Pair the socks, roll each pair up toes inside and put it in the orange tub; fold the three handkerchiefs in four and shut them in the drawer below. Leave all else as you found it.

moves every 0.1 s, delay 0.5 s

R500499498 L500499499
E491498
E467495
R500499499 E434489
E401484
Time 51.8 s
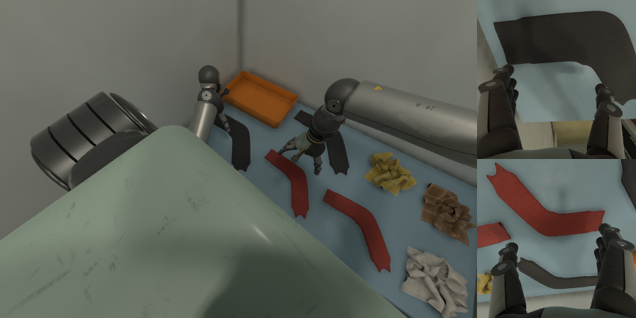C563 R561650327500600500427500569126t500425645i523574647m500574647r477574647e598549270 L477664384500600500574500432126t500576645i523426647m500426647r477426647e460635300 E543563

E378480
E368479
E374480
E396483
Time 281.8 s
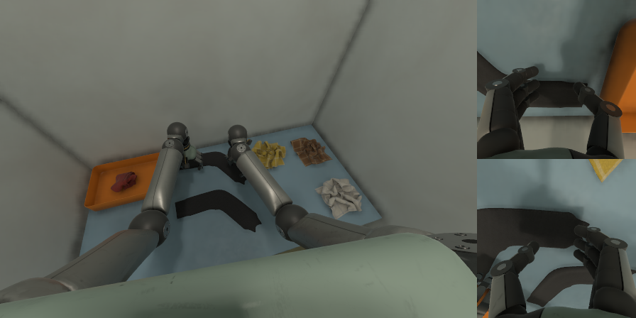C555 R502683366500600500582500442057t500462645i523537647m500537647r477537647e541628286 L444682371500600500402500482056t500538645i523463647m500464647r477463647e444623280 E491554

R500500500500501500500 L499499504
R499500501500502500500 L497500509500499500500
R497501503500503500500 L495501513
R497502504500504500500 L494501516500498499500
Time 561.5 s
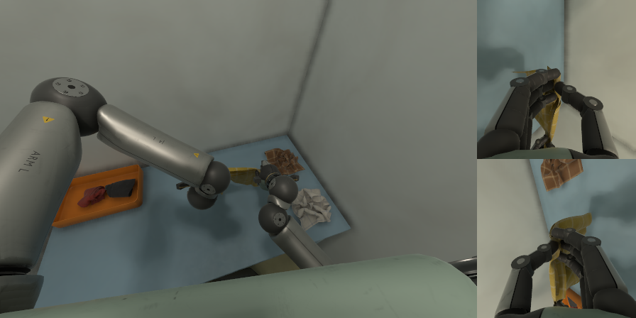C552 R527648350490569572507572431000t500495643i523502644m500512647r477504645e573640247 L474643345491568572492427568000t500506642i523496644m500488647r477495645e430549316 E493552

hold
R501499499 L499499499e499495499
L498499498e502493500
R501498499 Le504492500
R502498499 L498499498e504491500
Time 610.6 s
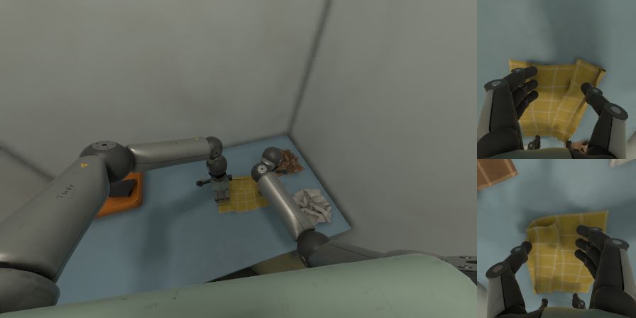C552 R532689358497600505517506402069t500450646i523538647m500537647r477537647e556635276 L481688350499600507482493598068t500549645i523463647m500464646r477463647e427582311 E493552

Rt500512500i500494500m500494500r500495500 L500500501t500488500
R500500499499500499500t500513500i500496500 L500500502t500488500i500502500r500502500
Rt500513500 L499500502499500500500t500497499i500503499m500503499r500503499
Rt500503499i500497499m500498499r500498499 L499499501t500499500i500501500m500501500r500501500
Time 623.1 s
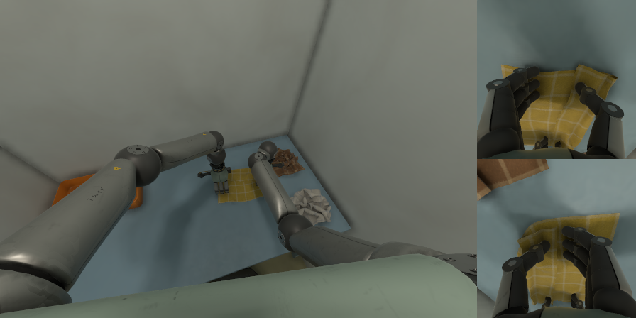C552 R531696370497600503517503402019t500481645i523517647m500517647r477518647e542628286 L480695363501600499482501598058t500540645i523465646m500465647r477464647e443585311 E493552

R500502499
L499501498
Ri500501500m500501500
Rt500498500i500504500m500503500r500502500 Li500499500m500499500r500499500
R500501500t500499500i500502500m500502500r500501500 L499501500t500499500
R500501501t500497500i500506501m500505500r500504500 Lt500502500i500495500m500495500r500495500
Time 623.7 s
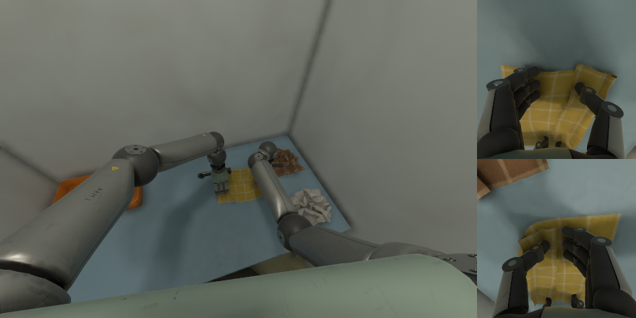C552 R531696371497600503517503402019t500481645i523517647m500517647r477518647e542628286 L480695363500600501482499598056t500540645i523465646m500466647r477465647e442585311 E493552

R500501502t500499500i500504501m500503500r500501500 L499501501t500501500i500497500m500497500r500497500
R500501502500500499500t500496500i500507501m500506500r500504500 Lt500503500i500495500m500494500r500495500
R500502501t500498500i500505501m500503500r500501500 L499501500t500501500i500498500m500497500r500497500
R500502501499500500500t500496500i500507500m500503500r500504500 L499501500t500503500i500494500m500493500r500494500
R500501501 L500501500t500501500i500497501m500496501r500496501
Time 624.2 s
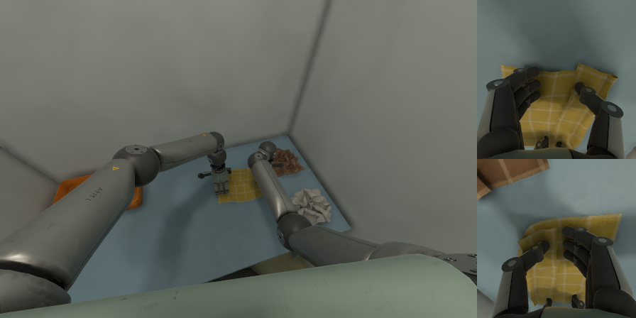C552 R531696371497600503517503402021t500480645i523518646m500519647r477519647e542628286 L480695363499600501482499598056t500539645i523465646m500465646r477465646e442585311 E493552

R500501502t500496500i500507500m500504500r500505500 L500501501t500503500i500494501m500493501r500493501
R500501501i500505501r500504500 L500501500t500501500i500496501m500496501r500496501
R500501501t500496500i500506501m500505500r500506500 L500501499t500504500i500494500m500493500r500493500
R500501501 L500501500t500502500i500496500m500495500r500496500
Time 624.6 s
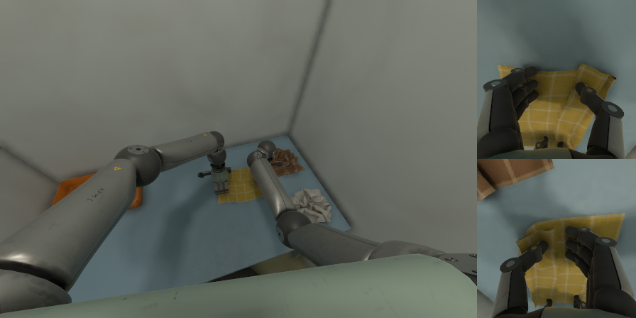C552 R530696372498600503517503402027t500478645i523522646m500523646r477521647e541627288 L480695364499600501482499598061t500541645i523461646m500462646r477462646e443585311 E493552

R500501501500500500500t500496500i500507501m500506500r500507500 Lt500505500i500493499m500493499r500493499
R500501501i500505501 L500501500i500496500r500496500
R499501501t500496500i500507501r500504500 L500501500t500505500i500493500m500493500r500494500
R500502501499500500500i500505501m500499500r500499500 L500501500t500504500i500496500m500496500r500496500
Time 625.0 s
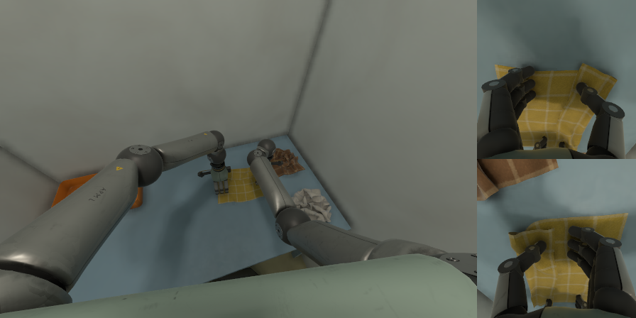C552 R530696373498600501517502402035t500474645i523528646m500526646r477525647e541626289 L479695365499600501482499598068t500543645i523457647m500457647r477456647e444585311 E493552

R500502501t500495500i500507500m500501500r500501500 L500501500t500505500i500494500m500498500r500494499
R500501501t500497500i500505500m500500501r500499500 L500501500500500500500i500496500m500502500
R500501501t500495500i500506500m500503500r500503500 L500501500t500505500i500493499m500499500r500493499
R499501501t500493500i500508500m500507500r500506500 L500500500t500509500i500491499m500495500r500496500
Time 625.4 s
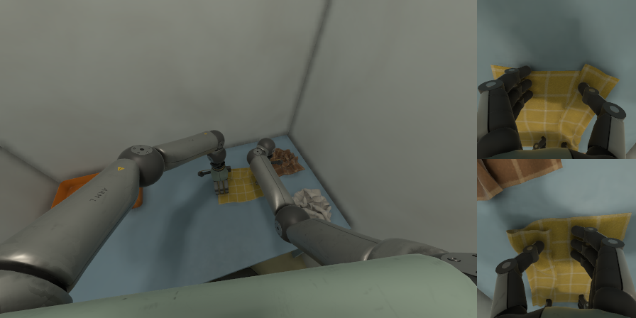C552 R530696375498600501517501402044t500470645i523532646m500532646r477532647e540625291 L479695365499600501482499598077t500546645i523451646m500451646r477451646e445585311 E493552

Rt500492500i500510500m500509500r500508500 Lt500511500i500489499m500492500r500497501
Rm500509500 L499500499t500511499i500497500
Rm500507500 Lt500509499i500502501m500493500
R501502498m500505500 Li500505501
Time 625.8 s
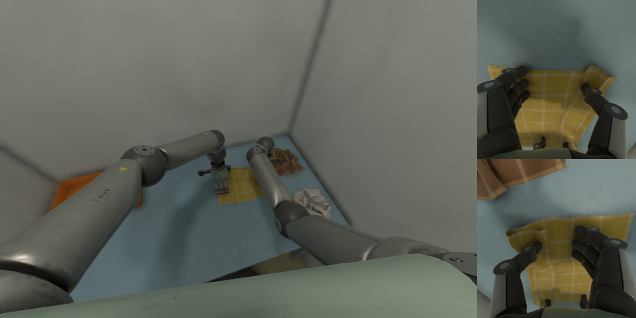C552 R530696376499600500517500402048t500467645i523536646m500532646r477533647e540623293 L479695366499600501482499598085t500550645i523447646m500447646r477447646e447586311 E493552

Ri500501501 Lr500501500
Ri500500501r500501500 Lt500499500m500498500
Ri500499501 Lt500496501
Ri500498501m500500501 L500500499t500491501i500503500m500502500r500503500
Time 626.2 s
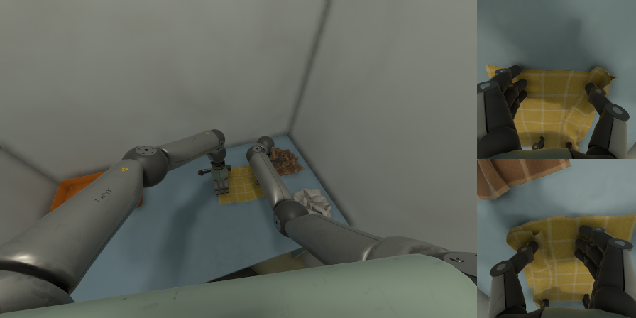C552 R530696377498600500517500402063t500460645i523545646m500540646r477539647e539623293 L479695367499600501482499598098t500559645i523437646m500443647r477441646e447586311 E493552

Ri500497501m500499500 Lt500487502i500505501m500505501r500505501
Ri500496501 Lt500485501i500507501m500507501r500507501
Ri500496501m500498500 Lt500489501
Ri500495501 Lt500495500i500503500r500503500
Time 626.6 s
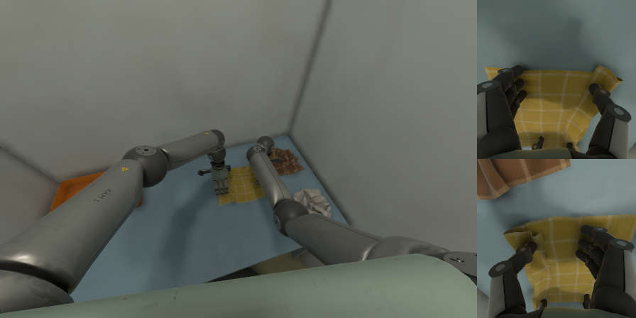C552 R530696377498600500517500402068t500458645i523546646m500544646r477540646e539622294 L479695367499600501482499598107t500564644i523441646m500439647r477441646e447586311 E493552

Rm500498500 Lt500499500m500502500
Ri500494500 Lt500502500
hold
Ri500493500
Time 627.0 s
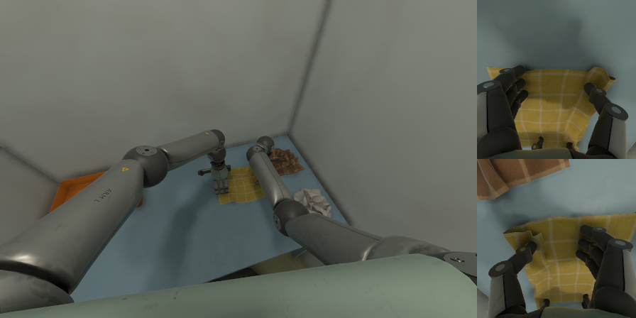C552 R530696377499600500517500402068t500458645i523545647m500543647r477541646e539622294 L479695367499600501483499598094t500554646i523444647m500442647r477444647e448586311 E493552

R500501499501500501500 L499501499501500500500t500502499
Rt500497500i500497501m500502500r500503500 Lt500503499m500501500
R500501500i500499501 L499501500t500505500i500498500m500499500r500498500
R499501501t500496500i500500501m500503500r500503500 Lt500506500i500497500r500497500
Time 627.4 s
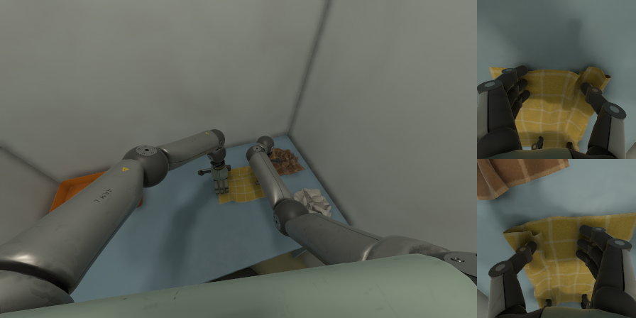C552 R530696377499600499517500401066t500458645i523544647m500542647r477541646e539622294 L479695367499600501483499598088t500550646i523447647m500444647r477447647e448586311 E493552

R499501502t500496500i500502501m500503500r500503500 L499500501t500509500i500493500m500495500r500493500
R500501502i500501500 Lt500505499i500497500m500499500r500497500
R500501502t500495500i500504500m500504500r500505500 L500500501t500508499i500494500m500496500r500494500
R500501501t500497500i500502500m500503500r500503500 L500500500t500505499i500498500m500499500r500497500
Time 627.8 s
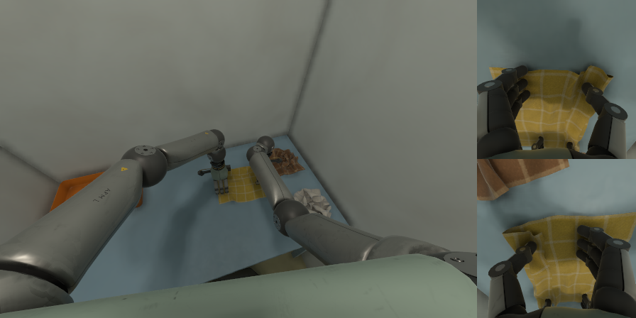C552 R530696377498600500517500401067t500457645i523541647m500542646r477542646e539622294 L479695367499600501482499598090t500552645i523447647m500444647r477447647e447586311 E493552

R500501501500500501500t500495500i500505500m500505500r500505500 L500500500t500506499i500494499m500495499r500494499
R500501501t500497500i500502500m500503500r500502500 L500500500t500502500i500497499m500498499r500497499
R499501501t500495500i500506500m500505500r500505500 Lt500504500i500494499m500495499r500494499
R499501501t500498500i500503500m500502500r500502500 L499499500t500501500i500497500m500497500r500498500
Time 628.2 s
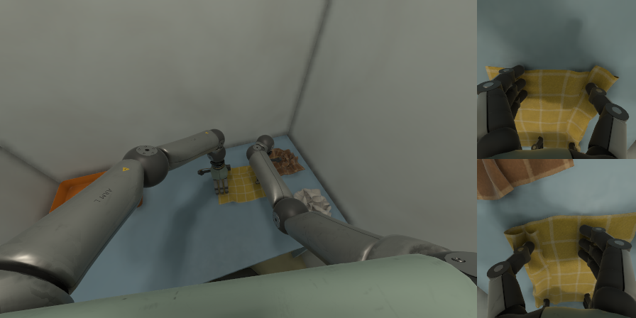C552 R529696378498600500517500401074t500454645i523545647m500545646r477545647e539621295 L479695367499600501483499598100t500559645i523442647m500441647r477442647e448586311 E493552

R500501501t500495500i500506500m500504500r500505500 L499499500t500504500i500496500m500495500r500498500
R500501501t500498500i500502500m500501500r500502500 Lt500502500i500500501m500497500r500501500
R500501501t500495500i500505500m500505500r500505500 L500499499t500505500i500499500m500496500r500498500
R500501501t500498500i500502501m500502500r500501500 L500499500
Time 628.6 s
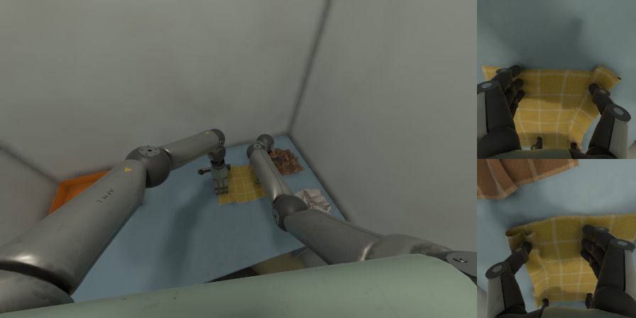C552 R529696379498600499517499401082t500449645i523550646m500549647r477549647e538620296 L479695368499600501483499598108t500564645i523437646m500438646r477437646e449586311 E493552

R499501501t500495500i500505501m500505500r500504500 Lt500504500i500498500r500497500
R499501501t500498500i500502501m500502500r500502500 L499499500t500501500
R500502500t500495500i500504500m500505500r500505500 Lt500502500i500497500m500499500r500498500
R500502500t500497500i500501500m500502500r500502500 L499499499m500499501r500498501
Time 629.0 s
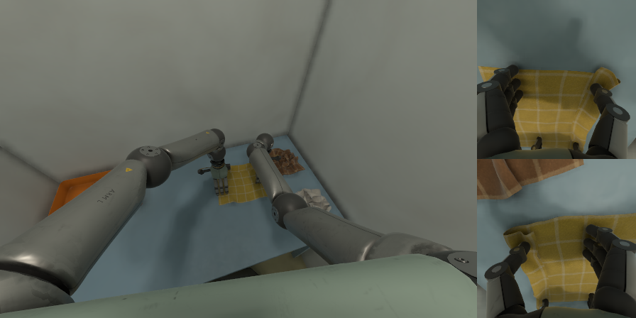C552 R529696380498600499517499401089t500446645i523554646m500553647r477553647e538619297 L479695369499600501483499598116t500567645i523433646m500433646r477434646e450586311 E493552

R500501500t500494500i500504500m500504500r500505500 L499499499t500502501i500498501m500498501r500497501
R499501501t500497499i500501500m500502500r500502500 L499499499
R499501501t500493499i500504500m500505500r500505500 L499500499t500502500i500498500m500498500r500498500
R499501501t500496499i500501500m500502500r500502500 L500500499t500502500i500498500m500498500r500498500
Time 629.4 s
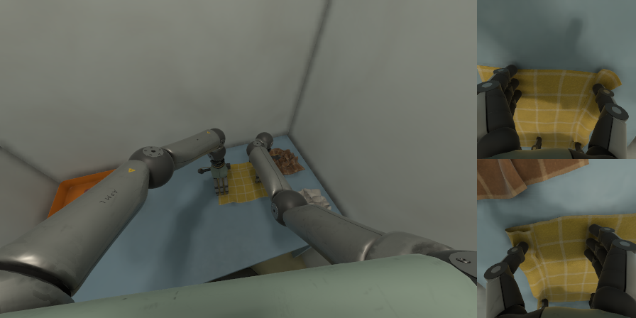C552 R529696382498600499517499401096t500443645i523559647m500557647r477556647e538618299 L479695369499600501483499598122t500571645i523431646m500430646r477431646e451586311 E493552

R500501501500500500500t500493500i500504501m500505500r500505500 L499500499t500503500i500497500m500498500r500497500
R500501500t500493500i500507500m500508500r500507500 L499500499t500503500i500498500m500498500
R500501499t500492500i500509500m500510499r500509499
Rt500493500m500506500r500506500
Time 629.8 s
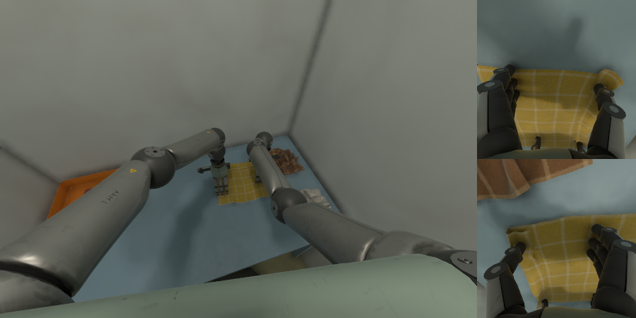C552 R528696383498600499517499401104t500439645i523563646m500561647r477560647e537617300 L479695370499600501482499598126t500573645i523428647m500428647r477428647e452586310 E493552

Rt500494500i500505500m500503500 Li500501500
R500502498m500499500
Rt500499500i500501500r500499500
Rt500502500r500499500 Lr500501500
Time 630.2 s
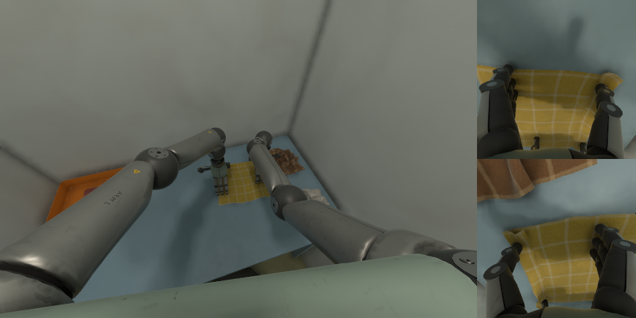C552 R528697384498600499517499401119t500432645i523569647m500568647r477567647e537615302 L479695371499600501483499598126t500576645i523425647m500425646r477425647e454586310 E493552

Rt500507502i500496501m500498501r500497501 Lt500499500m500501500
R500501497t500511503i500493502m500496502r500495502
Rt500513504i500492503m500494503r500494502 Lr500501500
Rt500510503i500494502m500495502r500496501
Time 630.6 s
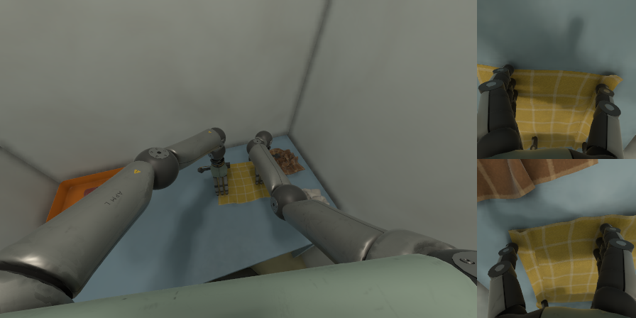C552 R528697384498600499517499401126t500425645i523575646m500573646r477572647e537615302 L479695371499600501483499598126t500577645i523426647m500425647r477425647e454586310 E493552

Rt500505502m500497501 Lr500501500
Rt500502500i500498500 Lt500499500
Rt500501500m500499500r500501500
Rt500499499i500499500m500500499 Lr500501500
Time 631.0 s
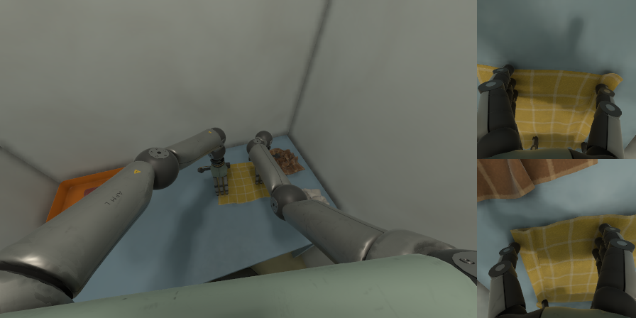C552 R528697384498600499517499401125t500429646i523574647m500571647r477570647e537615302 L479695371499600501483499598126t500576645i523426647m500425646r477425647e454586310 E493552

R500499497r500501499 L500496498
R500492497t500498499r500501499 L500490498
R500486498t500498499 L499485499
R500484498 L498483498m500501500r500501500
R500487497t500503500i500498500m500498500r500498500 L499487497t500496500i500504500m500504500r500504500
R501491498t500499499i500500499m500499500r500499500 L499491498t500492500i500507500m500507500r500507500
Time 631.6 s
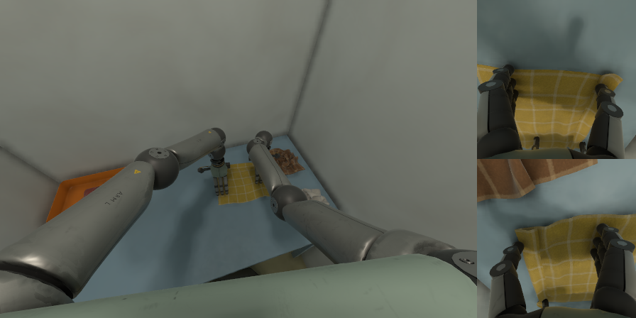C552 R528696384498600499517500401116t500434647i523571647m500568648r477567648e537615302 L479695371499600501483499598126t500576645i523426647m500426646r477426646e454586310 E493552

Rt500502499i500497499m500496500r500496500 Lt500490500i500510500m500510500r500510500
Rt500505498i500495499m500494499r500494499 L500498498t500489500i500510500m500511500r500511500
R500499498t500509499i500491499m500491499r500491499 Lt500491500i500511500m500511500r500511500
Rt500509500i500490500m500490500r500490500 Lt500493500i500511500m500511500r500511500
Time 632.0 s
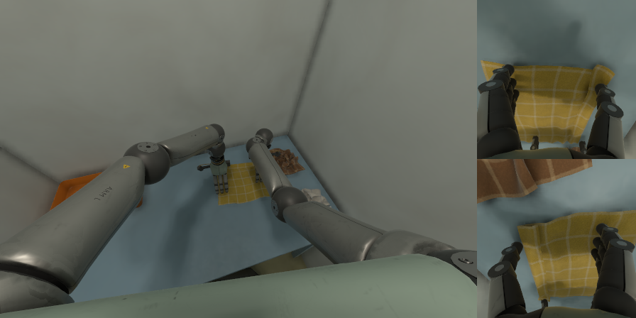C552 R528692383498600499517499401118t500432646i523570647m500568647r477568647e538616300 L479691370499600501483499598126t500575645i523426647m500426646r477427646e448583312 E493552

Rt500507500i500490500m500489500r500489500 Lt500494500i500511500m500511500r500511500
Rt500506500i500489500m500489500r500489500 Lt500494500i500511500m500511500r500511500
Rt500506500i500489500m500488500r500488500 Lt500493500i500511500m500511500r500511500
Rt500506500i500488500m500488500r500488500 Lt500492500i500511500m500511500r500510500
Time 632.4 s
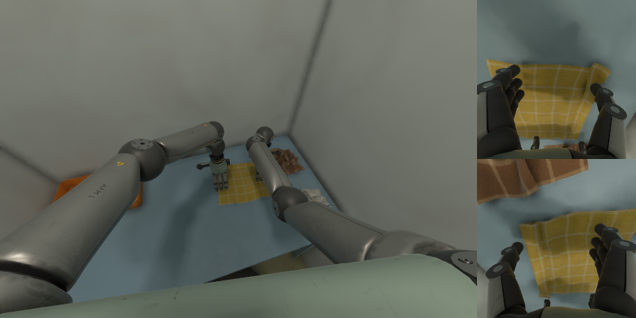C552 R528690384498600499517499401111t500435645i523566647m500564647r477564647e538616301 L478689370499600501482498598110t500565645i523437647m500437647r477438647e447582312 E493552

Rt500507500i500488500m500495500r500495500 Lt500491500i500504500m500505500r500505500
R500498499t500508500i500495500m500495500r500495500 Lt500490500i500505500m500505500r500504500
Rt500509500i500495500m500496500r500496500 Lt500490499
Rt500510500i500497500 Lt500501500i500501500m500501500r500501500
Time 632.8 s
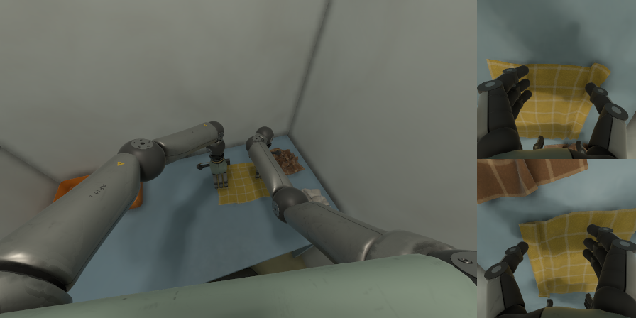C552 R528690383498600499517499401090t500444645i523554647m500551647r477551647e538616300 L479688370499600501483498598090t500557646i523450647m500450647r477451647e447582312 E493552

Rt500501500m500498500r500498500 Lt500498500i500503500m500504500r500504500
Rt500499500i500499500 Lt500499500i500501500m500501500r500501500
Rt500501500i500499500r500499500 Lt500496500
Rt500501500 Lt500496500
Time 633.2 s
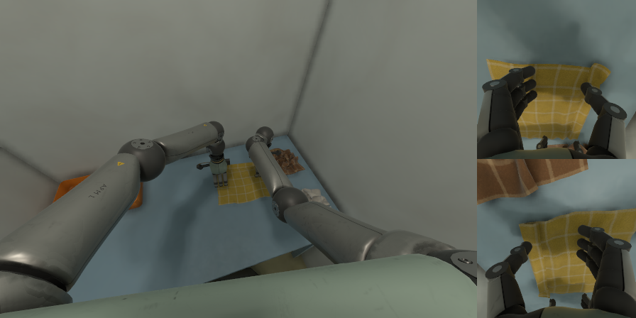C552 R528690383498600499517499401075t500449645i523542647m500542647r477542647e538616300 L478689370499600501483499598074t500550646i523458647m500459647r477459647e447582312 E493552

Rt500506500i500497500m500497500r500497500 Lt500500499
Rt500501500i500499500m500499500r500499500 Lt500496500i500503500m500502500r500502500
R501499497500499500500 Lt500498500i500501500m500499500r500499500
R502499495t500502500r500501500 L500499499t500496500i500502500m500502500r500502500
R503499494500498500500 Lt500498500i500499500m500499500r500499500
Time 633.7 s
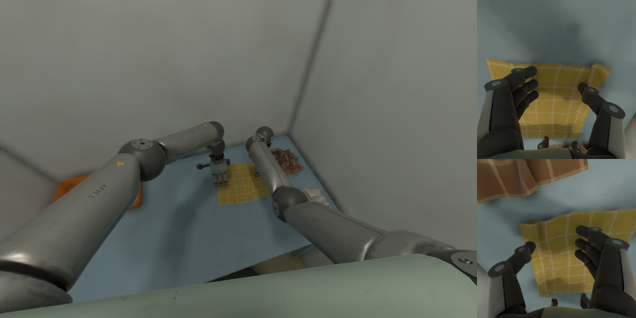C552 R528690384498600499517499401065t500456645i523539647m500539647r477539647e538616301 L479689370499600501483499598064t500544645i523461647m500462647r477462647e447582312 E493552

R504499493499497500500 L500499499499500500500
R504499492499497499500 L500499499
R504499493499497499500 L501500499499500499500
R503499494499497500500
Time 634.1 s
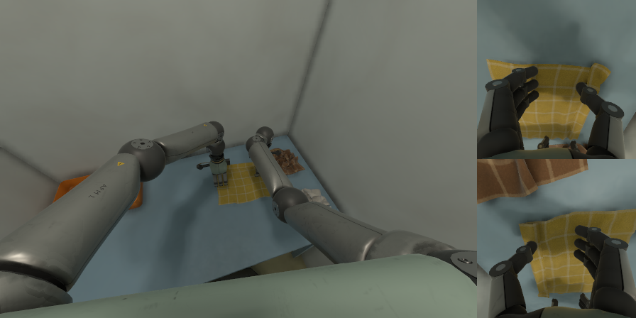C552 R529690383498600499518499402062t500458645i523538647m500537647r477537647e538617300 L479689370499600501482499598062t500541645i523462647m500462647r477462647e447582312 E493552

R502499496499497500500 L499500498499500500500
R501500497 L499501498
R501501498500499500500 L500501498
R500502499500499500500 L499502497
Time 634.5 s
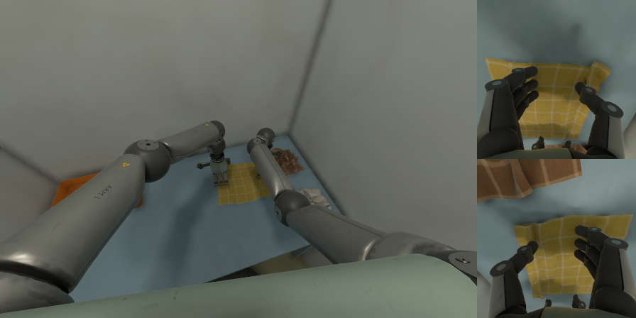C552 R530690381498600498521498402060t500460645i523538647m500537647r477538647e540619299 L479689371499600500482499598061t500540645i523462647m500462647r477462647e450582312 E493552

R499503499 L499503497
R499504499 L499505497
R500505498 L499505497
R501505499 L499505496
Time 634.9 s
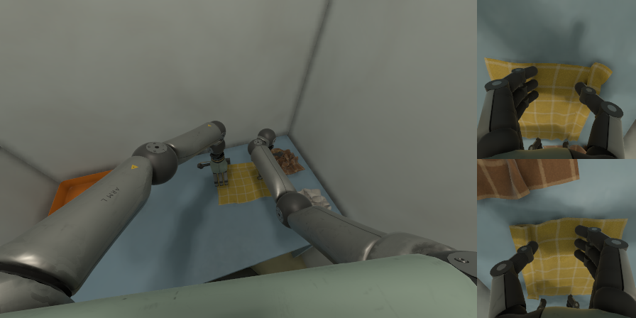C552 R531691379499600496525497403060t500460645i523538647m500537647r477538647e541620298 L479690372500600499483501598061t500540645i523462647m500462647r477462647e454583311 E493552

R500505499 L499504497
R499503499 L499503497e508504496
R500502498
L499499496
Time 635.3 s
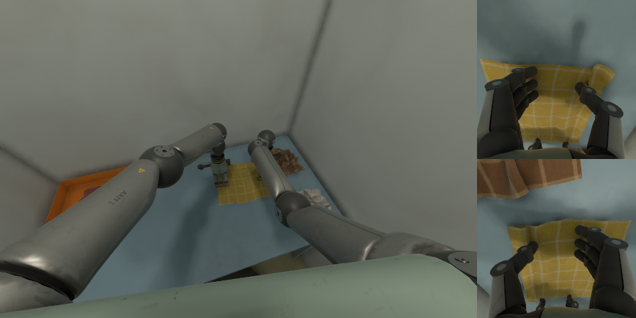C552 R531693379499600496526496404060t500460645i523538647m500537647r477538647e541619298 L479692372500600499483501598061t500540645i523462647m500462647r477462647e458585310 E493552

hold
hold
hold
hold
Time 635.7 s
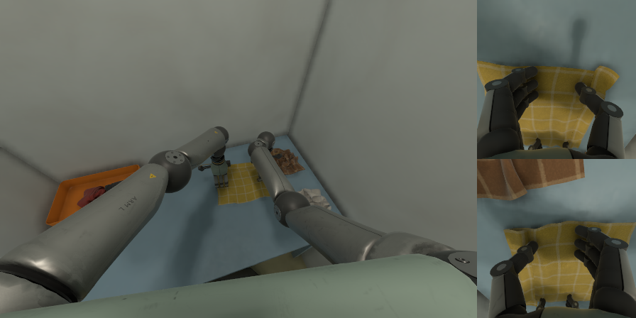C552 R531695380499600496526497403060t500460645i523538647m500537647r477538647e539619298 L479694372500600499483501598061t500540645i523462647m500462647r477462647e462587308 E493552

hold
hold
R499499498
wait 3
L499499496
R500500498 L499500496
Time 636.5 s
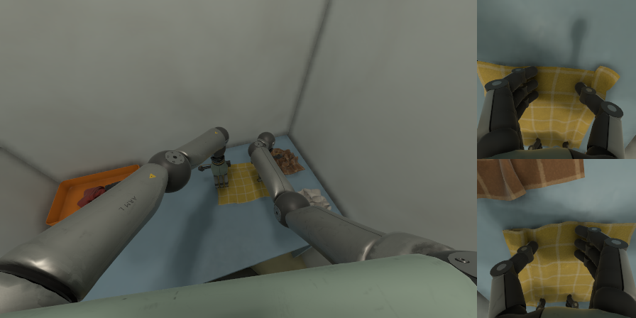C552 R531695379499600496526497403060t500460645i523538647m500537647r477538647e540619298 L479695372500600499483501598061t500540645i523462647m500462647r477462647e462587308 E493552

R500501498 L499500496
R500502498 L499501497
R500502499 L499501496
R500503499r500499500 Lm500501500
Rt500501500i500499500m500499500 Lt500498500i500501500r500501500
Rt500506499i500496500m500496500r500496500 Lt500493499i500503499m500503499r500504499
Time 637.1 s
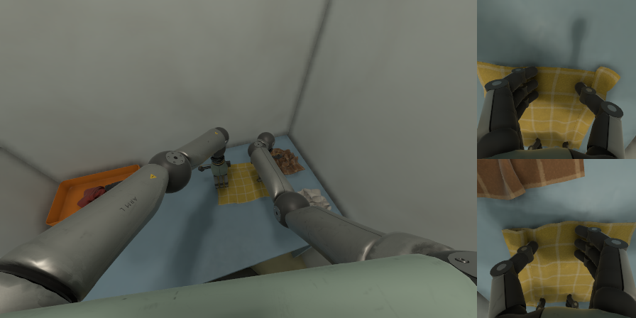C552 R531696379499600496526497403060t500460645i523538647m500537647r477538647e539619298 L479695372500600499483501598061t500540645i523462647m500462647r477462647e462587308 E493552

Rt500511498i500494499m500494499r500494499 Lt500488498i500506499m500506499r500506499
Rt500512498i500493499m500493499r500494499 Lt500487498i500507499m500506499r500506499
Rt500512498i500492499m500493499r500493499 Lt500488499i500507500m500507500r500506500
R501501497t500508499i500493500 L499500495i500506500r500505500
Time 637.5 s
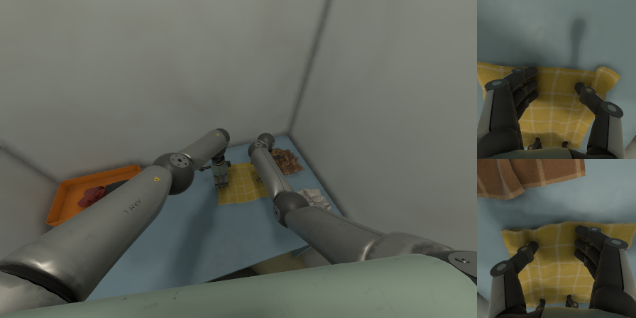C552 R531696380498600497526497403059t500461645i523538647m500537647r477538647e539619299 L479695373500600500483500598060t500540645i523462647m500462647r477462647e463588308 E493552

Ri500494500m500495500r500495500 L499500496m500505500r500505500
Lt500498500i500504500m500504500
R500502499t500500501i500497501
Lt500501501
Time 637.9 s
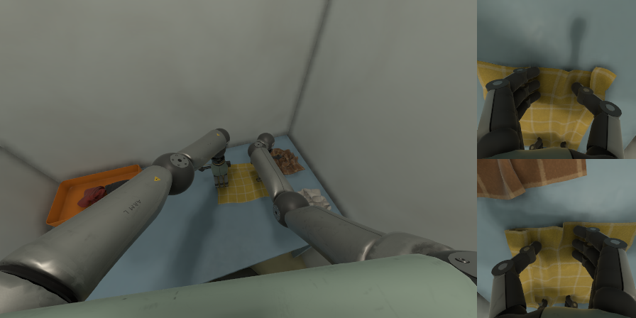C552 R531696380499600497526497403050t500466644i523535646m500533646r477534646e539619299 L479695373500600500483500598051t500534644i523465646m500465646r477466646e464588308 E493552

Rt500498502 L499501497t500502501
Rm500500501 Li500500501r500501501
R501502498
Rt500497501 Lm500500501
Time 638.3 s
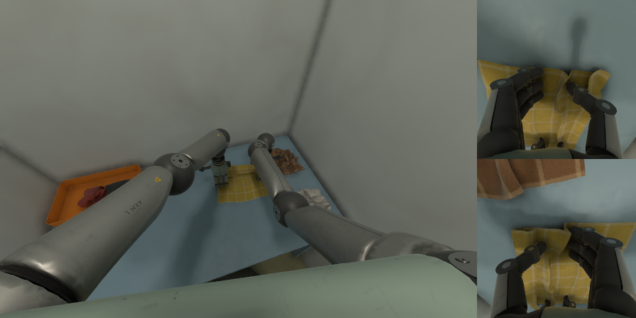C552 R531697380499600496526497403034t500475643i523528645m500527646r477527646e539619299 L479695372500600499483501598036t500525643i523471646m500471646r477472646e464588308 E493552

R500502498r500500501 L499501497t500503501
Rt500495501i500501501m500502500r500501501 Lt500504501i500498500m500499500r500499500
Rt500494501i500503501m500503500r500503501 Lt500506501i500497500m500498500r500498500
Rt500494501 Lm500497500r500497500
